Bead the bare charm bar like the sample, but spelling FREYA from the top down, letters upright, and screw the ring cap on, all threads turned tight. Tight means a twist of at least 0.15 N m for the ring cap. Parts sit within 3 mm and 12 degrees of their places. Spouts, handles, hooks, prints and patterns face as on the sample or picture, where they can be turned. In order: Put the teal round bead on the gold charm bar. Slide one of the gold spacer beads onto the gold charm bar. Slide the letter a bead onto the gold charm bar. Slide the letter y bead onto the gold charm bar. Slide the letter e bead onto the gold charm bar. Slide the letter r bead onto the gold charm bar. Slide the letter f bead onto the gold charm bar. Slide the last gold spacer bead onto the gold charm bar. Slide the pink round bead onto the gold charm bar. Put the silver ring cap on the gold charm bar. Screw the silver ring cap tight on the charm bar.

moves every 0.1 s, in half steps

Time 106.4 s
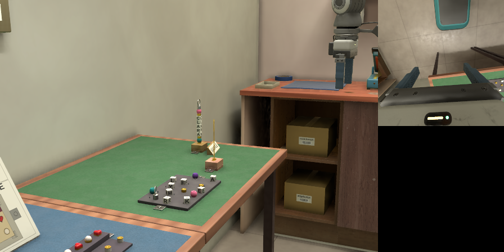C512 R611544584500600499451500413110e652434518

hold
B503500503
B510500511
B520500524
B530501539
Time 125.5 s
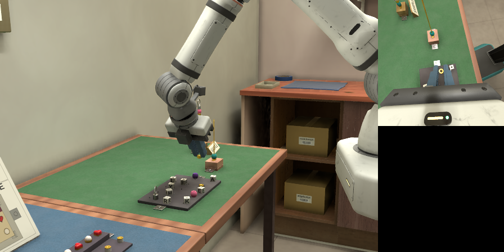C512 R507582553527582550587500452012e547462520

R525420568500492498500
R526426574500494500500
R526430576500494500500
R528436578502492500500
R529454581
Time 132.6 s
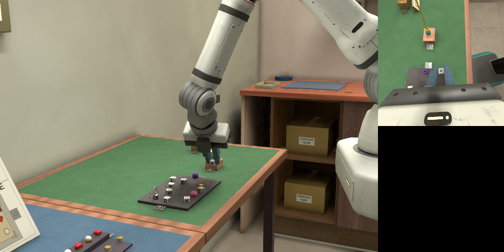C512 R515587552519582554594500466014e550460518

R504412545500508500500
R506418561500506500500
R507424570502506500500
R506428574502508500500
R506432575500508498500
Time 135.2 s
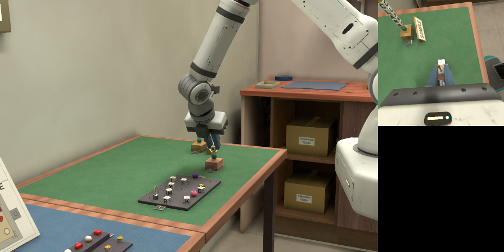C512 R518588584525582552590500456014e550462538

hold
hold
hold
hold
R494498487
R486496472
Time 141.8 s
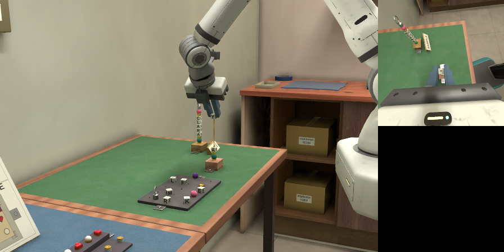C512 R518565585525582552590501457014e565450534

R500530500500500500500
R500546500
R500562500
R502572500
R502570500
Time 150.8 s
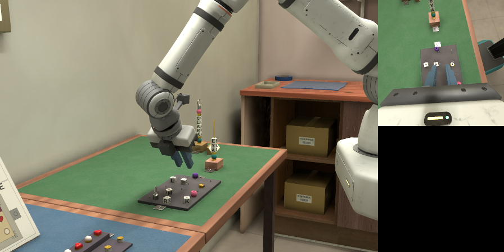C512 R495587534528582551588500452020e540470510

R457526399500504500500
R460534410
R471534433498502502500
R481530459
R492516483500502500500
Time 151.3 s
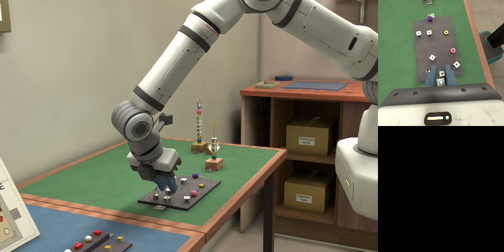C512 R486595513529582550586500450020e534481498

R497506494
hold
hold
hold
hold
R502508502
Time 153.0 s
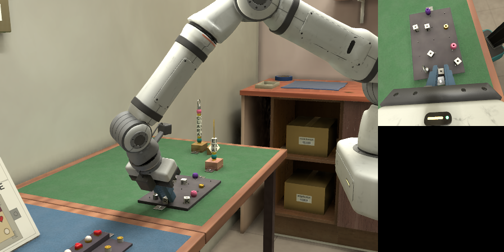C512 R486600513529582550586500449015e532485498

R500500500500500500497
R500500500
hold
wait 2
R500484500
R500466500
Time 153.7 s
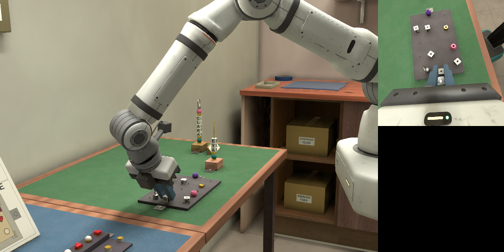C512 R486597513529582550586500449014e532484498

R503440506498498502500
R510424517
R520424543500498500500
R531438567
R537452584500498498500
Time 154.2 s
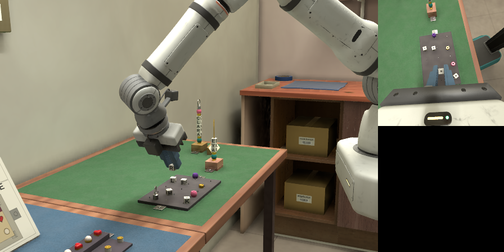C512 R491581523528582550587500451014e541471503

R540460590500496500500
R542462593
R544462593502498500500
R544462593502498498500
R542462593500496500500
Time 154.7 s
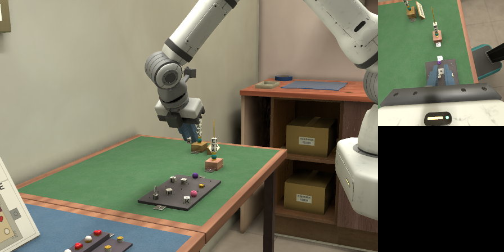C512 R502571548527582551588500453014e551458516

R542462593
R542462595502498500500
R542464593502498498500
R542468593
R540478588500496500500
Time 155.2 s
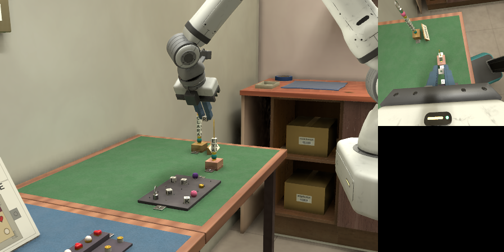C512 R512562572526582551589500455014e562450527

R537492582
R530502563
R520506543
R509502521
hold
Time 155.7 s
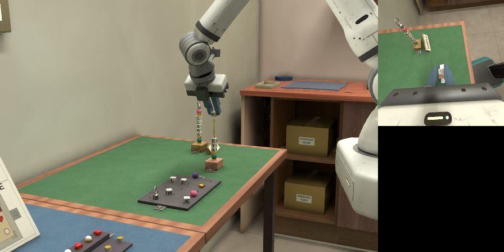C512 R518562585525582551590500456014e566449534

hold
hold
hold
R500508500
R500516500502498500500
R500520500
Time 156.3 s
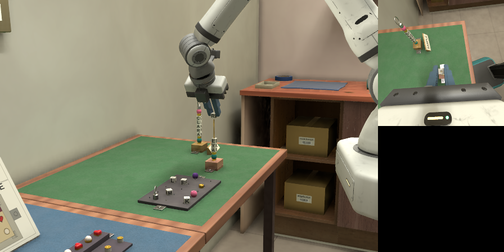C512 R518564585525582552590500457014e565449534

R500520498500500500500
R502530500
R500540500
R500550500
R500550498
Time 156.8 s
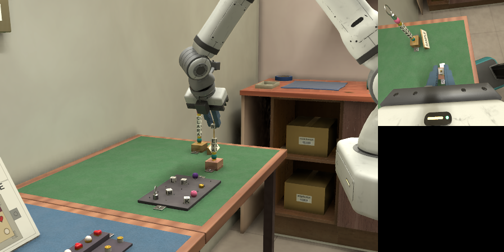C512 R518573585525582552590500457014e560453536

R502540500
R500524500500500500507
R500510500
R500502500
hold
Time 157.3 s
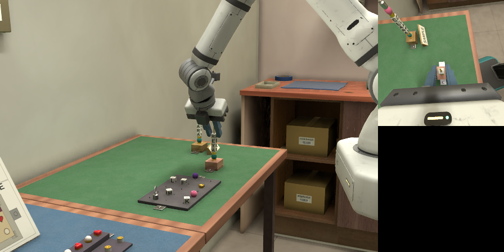C512 R518579584525582552590500456021e556456537

hold
hold
R494498485
R484498470
R473498448500498500500
R463504430500496500500
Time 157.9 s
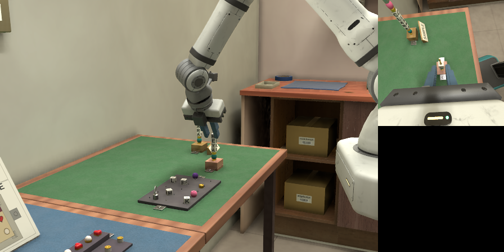C512 R515578579525582552590500457021e555457533

R457516417500494500500
R451530415500494500500
R449542416498494500500
R451546419498494500500
R454550423500494500500
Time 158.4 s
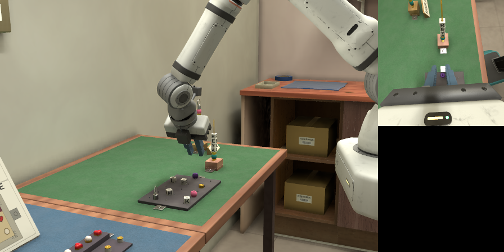C512 R502586557522582553592500462021e545464522

R459550432500494500500
R471542450
R482528469498496502500
R492514485
hold
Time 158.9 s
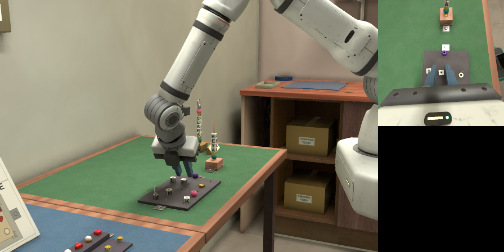C512 R496596545520582554594500465021e538472515

R500500500500500500500
hold
R500500500
R500510500500502500500
R500520500500502500497
R500516500500502500500
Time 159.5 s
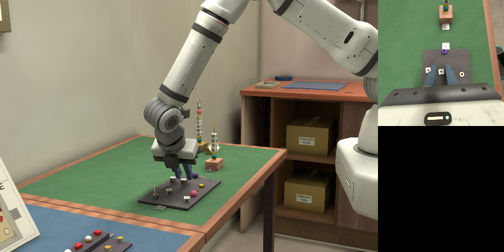C512 R496598545520582554594500465021e537474515

R500506500
R500498500500500500497
R500498500500500500497
R500500500500500500497
R500500500500500500497
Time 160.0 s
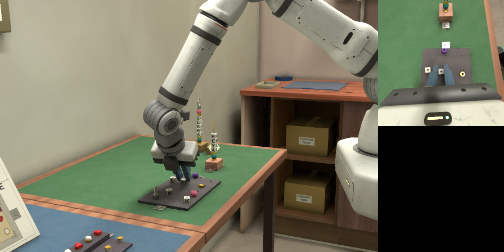C512 R495599545521582554593500464014e537474515

hold
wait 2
R500482500
R502462502
R505432507500502500500
R512414518500504500500
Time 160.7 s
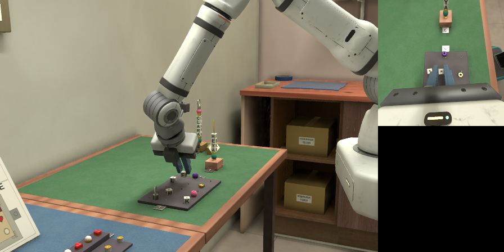C512 R496591546521582554593500464014e540469515

R525410542500504500500
R538420564500504500500
R544428577500504500500
R546432579500504500500
R547434581502504500500
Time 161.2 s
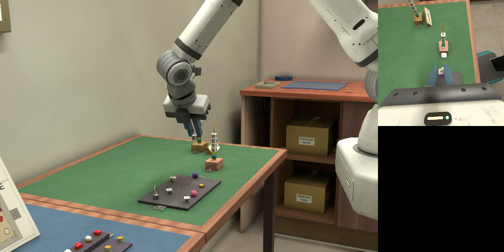C512 R505570561522582552592500461014e556455524

R547438583502504498500
R547454583500506498500
R546474579
R538492564502504500500
R526502544502502500500
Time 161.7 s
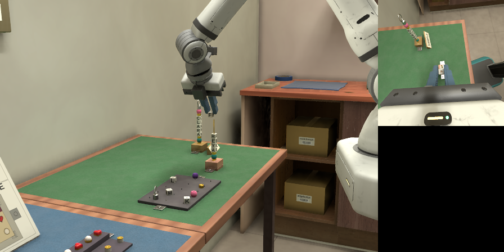C512 R516561582525582552590500457014e566448532

R513504522
hold
hold
hold
hold
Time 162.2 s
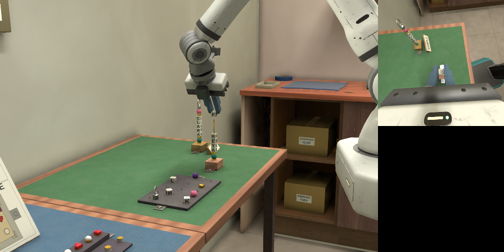C512 R518561585525582552590500457014e567448533

R500508500
R498516500
R498522500
R500526500
R502538500
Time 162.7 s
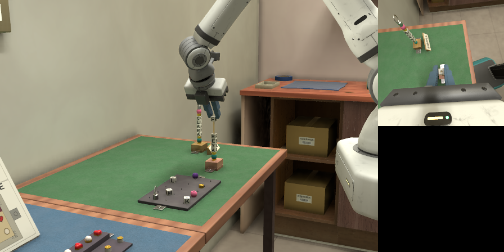C512 R518565585525582552590500457014e564450534

R500546500
R500542500
R500528500500500500506
R502514500
hold
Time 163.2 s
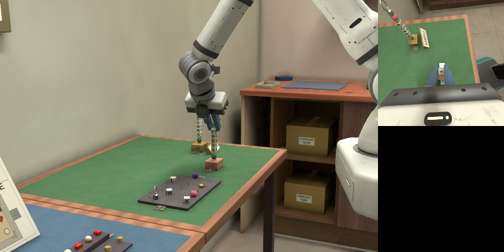C512 R518574585525582552590500457017e559454536

hold
hold
hold
R492498483
R483498463
R472500440
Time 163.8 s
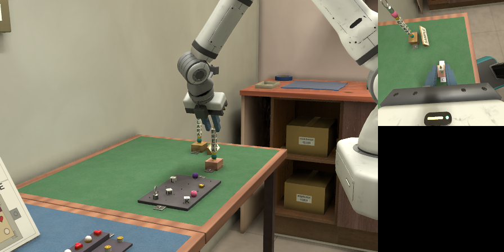C512 R516574581525582552590500457020e558454534

R468508421
R472526407
R477544400
R481554401
R485558403
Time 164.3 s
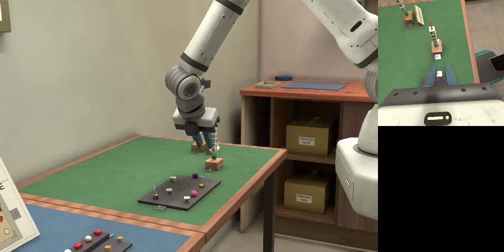C512 R510582558525581552590500457020e550459522

R487558407
R487558415
R491546436
R494532459
R499516480
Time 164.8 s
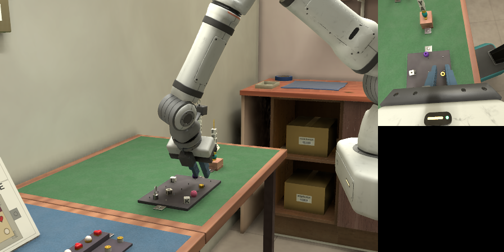C512 R507595539525581553590500457020e542468511

hold
hold
hold
hold
R500510500
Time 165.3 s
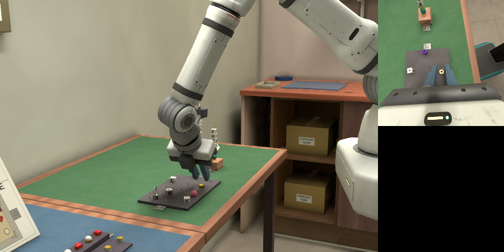C512 R507596538525582552590500457020e541469511

R500520500
R500522500
R500516500
R502510500
hold
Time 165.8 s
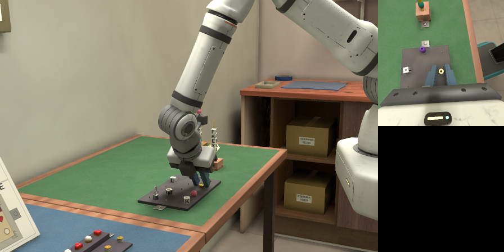C512 R507600538525582552590500457020e539472511

hold
R500498500498500500497
hold
hold
hold
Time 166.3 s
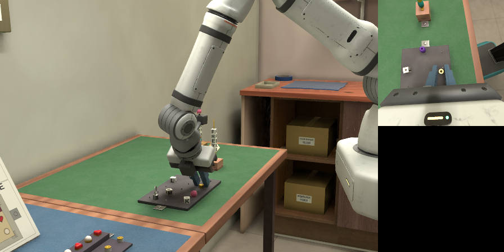C512 R507600538525582551590500457017e539471511

R500500500500500500497
hold
R500500500500500500497
hold
R500500500500500500497
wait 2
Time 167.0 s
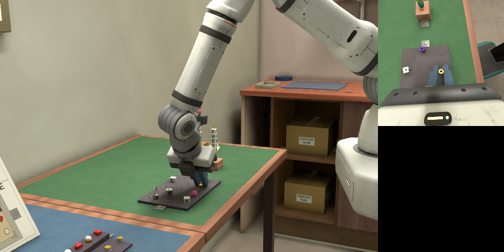C512 R507600538525582552590500457012e539472511

R500482500
R500460502
R503430510
R507412525
R513410550
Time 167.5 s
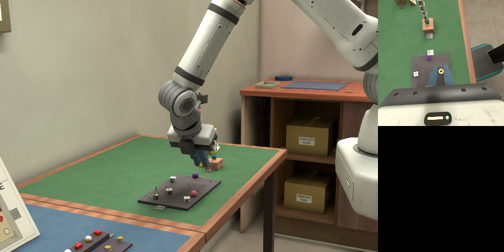C512 R508585541525582551590500457012e546463513

R520420575
R522430590
R523434594502500500500
R523434596
R523438596
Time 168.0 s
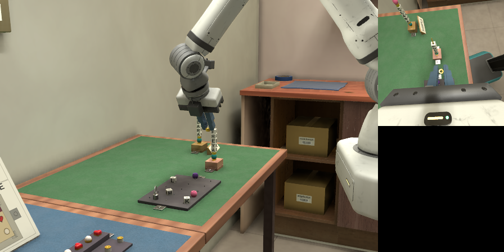C512 R513567565525582551590500457012e560451524

R523454598
R521474594
R518492575
R513502552
R505504525
